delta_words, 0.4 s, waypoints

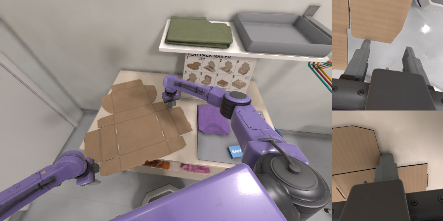R 28 678 532, 0 100 0, 94 0 33, 0. L -330 677 113, 0 100 0, 33 0 -94, 55. Base. Head -20 54. Camera 1470, 0 81 59, 100 0 0

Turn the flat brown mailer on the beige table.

R left 9 away 7 ccw 2 L right 10 near 9 ccw 1 B500500500 E499500
